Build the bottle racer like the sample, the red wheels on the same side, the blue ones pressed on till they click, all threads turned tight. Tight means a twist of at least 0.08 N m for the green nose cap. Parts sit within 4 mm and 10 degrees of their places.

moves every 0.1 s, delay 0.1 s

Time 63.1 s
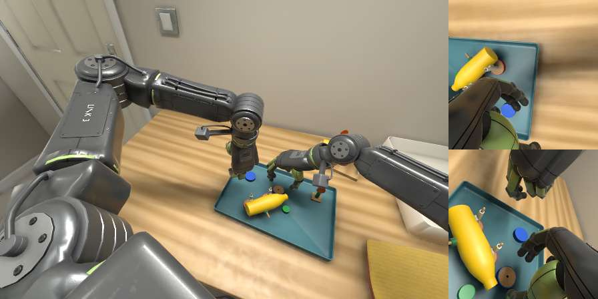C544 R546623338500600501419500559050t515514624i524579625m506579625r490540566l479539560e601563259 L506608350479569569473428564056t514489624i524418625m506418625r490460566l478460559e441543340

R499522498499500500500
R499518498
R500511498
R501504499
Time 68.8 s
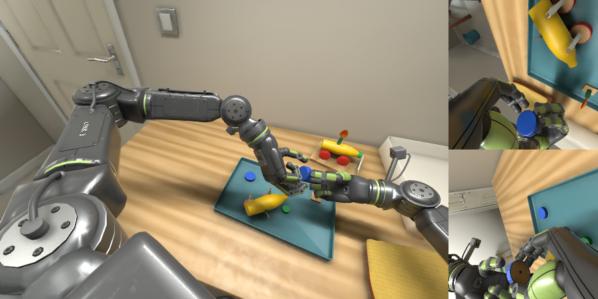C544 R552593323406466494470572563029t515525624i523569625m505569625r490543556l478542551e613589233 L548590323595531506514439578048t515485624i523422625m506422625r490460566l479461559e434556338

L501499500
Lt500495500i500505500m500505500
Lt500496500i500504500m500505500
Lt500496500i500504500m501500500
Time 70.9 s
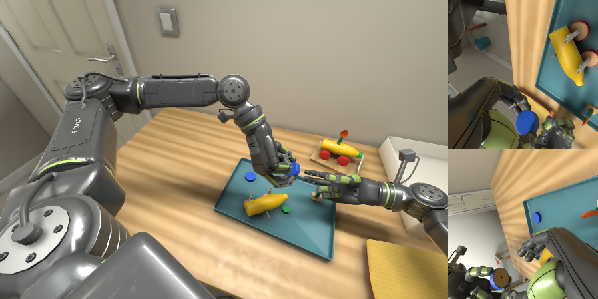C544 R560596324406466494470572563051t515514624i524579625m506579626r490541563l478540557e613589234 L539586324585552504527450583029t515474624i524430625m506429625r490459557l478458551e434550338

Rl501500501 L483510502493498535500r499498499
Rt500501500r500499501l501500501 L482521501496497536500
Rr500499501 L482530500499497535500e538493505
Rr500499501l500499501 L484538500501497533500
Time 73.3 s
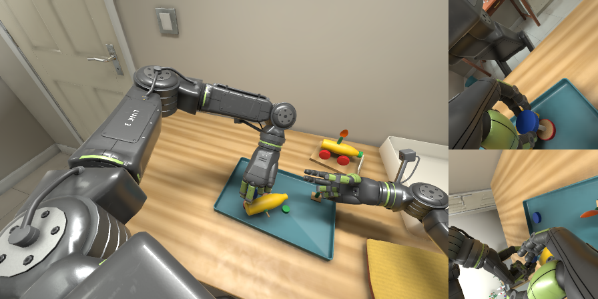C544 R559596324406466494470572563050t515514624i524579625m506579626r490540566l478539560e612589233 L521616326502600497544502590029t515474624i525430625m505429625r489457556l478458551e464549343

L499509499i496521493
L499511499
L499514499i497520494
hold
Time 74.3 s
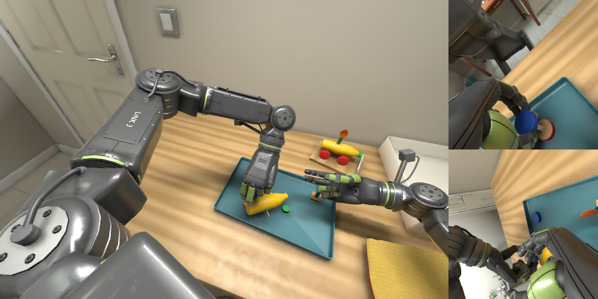C544 R560596324406466494470572563050t515514624i524579625m506579626r490540566l478539560e612590234 L521617327502600497544502590029t515475624i523431625m505430624r489457556l478458551e464550344

L500492499
R499498498 L499493498
L499496498
hold
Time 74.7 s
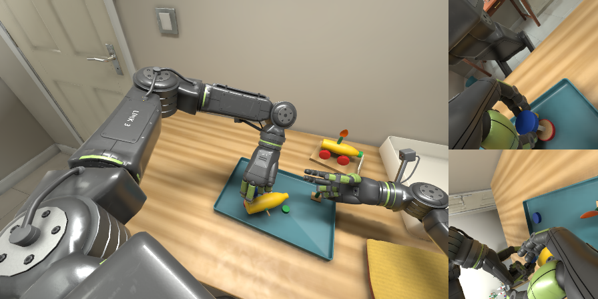C544 R559596324406466494470572563050t515514624i524579625m506579626r490540566l478539560e612589233 L521614326502600497544502590029t515475624i523431625m505430625r489457556l478458551e463550343

hold
hold
hold
L500501499t502479494i499510498m500511497
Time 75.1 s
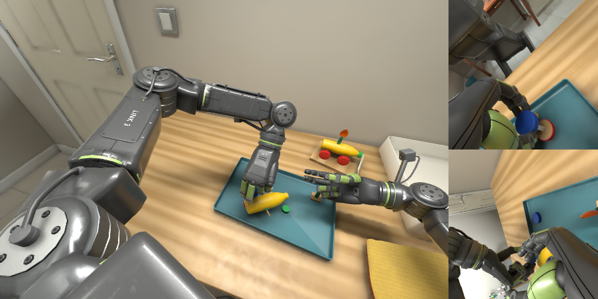C544 R559596324406466494470572563050t515514624i524579625m506579626r490540566l478539560e612589233 L521614326502600497544502590029t515475624i523431625m505430625r489457556l478458551e463549343

L500503499t499500500i500501500m500501500
L499503499t500502500i500498500m500498500
L499503499t500502500i500497500m500497500
hold
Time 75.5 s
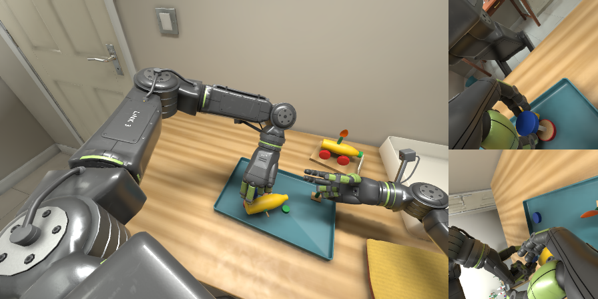C544 R559596324406466494470572563050t515514624i524579625m506579626r490540566l478539560e612589233 L521616326502600497544502590034t515477624i524429625m505428625r489457556l478458551e463550343

hold
L500499499i500501500m500502500
Lt500502500i500502500m501503500r500501502l500501501
R500499499501500499500 Lt500507500i500495500m501496500r500502506l501502505
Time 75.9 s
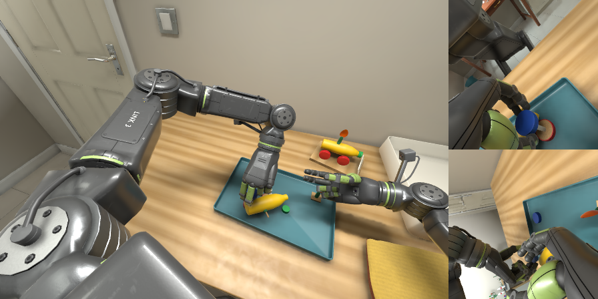C544 R559596324406466494470572563050t515514624i524579625m506579626r490540566l478539560e612589233 L521616326502600497544502590036t515478624i524427625m505427625r489457556l478458551e463550343

R501498499504500497500 L500498499m501494500r500501504l500501503
R502497500509501493500 L500496499t500504500r501503504l501501505e502496500
R504497501516502487500 L500491500r501502504l501501504e501494500
R505497501521502481500 L500486502500499500500e500492499
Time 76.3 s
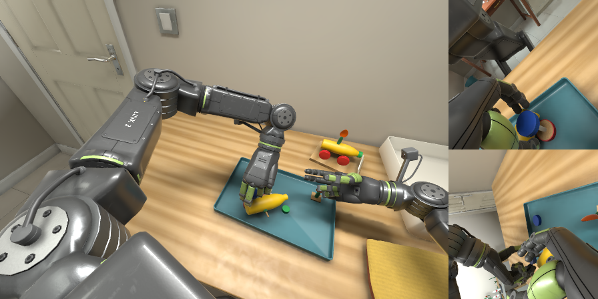C544 R560597324404474492476567570050t515514624i524579625m506579626r490540566l478539560e613589233 L521616326502600497544502590047t515484624i524423625m506422625r490460562l478460556e464550343

R506497501523501477500 L501478510501495500500r500500502l500500502
R505494500525500475500e508489495 L502472521501491500500r499500502
R505493501525499474500e507484495 L504481534501487501500l500500501
R505497501523498474500 L505500543502484501500r500499501
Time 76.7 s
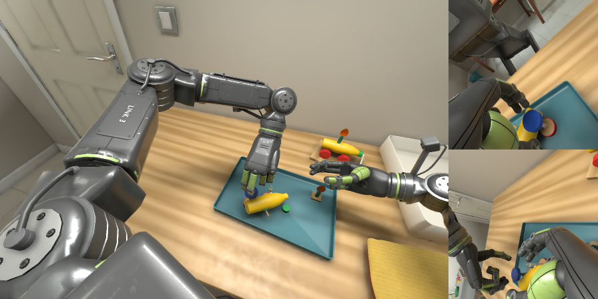C544 R563596325401512490495542591050t515514624i524579625m506579626r490540566l478539560e617583231 L521606333503600498536501593047t515484624i524422625m506422625r490461565l478460559e462545343

R505498501521497473500 L505522542502484501500
R504497501521496472500 L504535535501487501500
R503497500520494472500 L502533523501491501500
R503497499518493471500e506483499 L501523512501495500500
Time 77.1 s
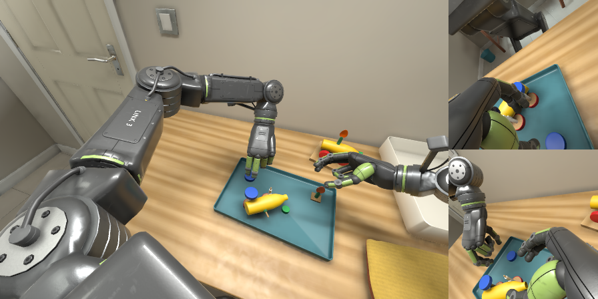C544 R565597326412548494501514599050t515514624i524579625m506579626r490540566l478539560e619580229 L523614349501600499516501599047t515484624i524422625m506422625r490460566l478461559e466551343

R502498499517493470500 L501511504501498500500
R501499499516492470500
R501500500514491470500 L499499499501500500500
R501500500512490469500
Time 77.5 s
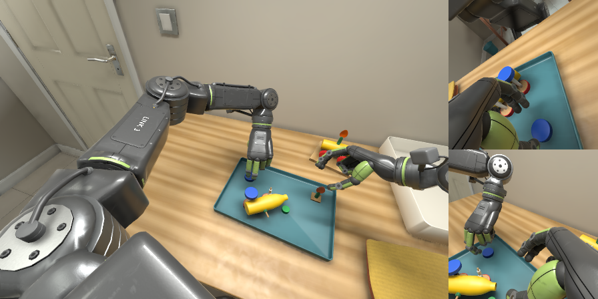C544 R568598326446584505487486598050t515514624i524579625m506579626r490540566l478539560e621571229 L523621353500600500511500599047t515484624i524422625m506422625r490460566l479461559e467554343

R501501500511490470500e501481507
R501501500509490472500
R501501499506492478500 L500499499
R500501499504495486500
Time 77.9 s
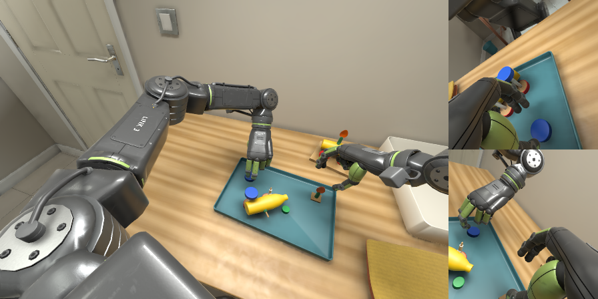C544 R570599327485598514465481592050t515514624i524579625m507579626r490540566l478539560e622564232 L523621353500600500511500599047t515484624i524422625m506422625r490460566l479461559e467554343

R500500499502498493500
hold
hold
hold
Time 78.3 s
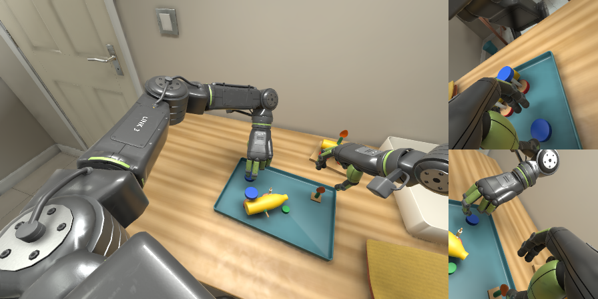C544 R570600327494598516461482590050t515514624i524579625m507579626r490540566l478539560e621564232 L523621353500600500511500599047t515484624i524422625m506422625r490460566l479461559e467554343

hold
hold
R499500499
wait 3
L500504500
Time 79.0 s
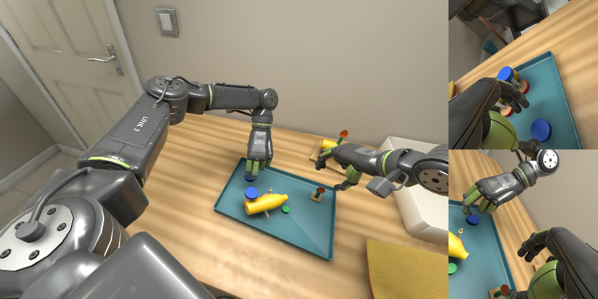C544 R570600327493598516461482590050t515514624i524579625m507579626r490540566l478539560e621564232 L523621353500600500511500599047t515484624i524422625m506422625r490460566l479461559e467554343

L500511501
L501518502
L501521502e509509498
L500517501
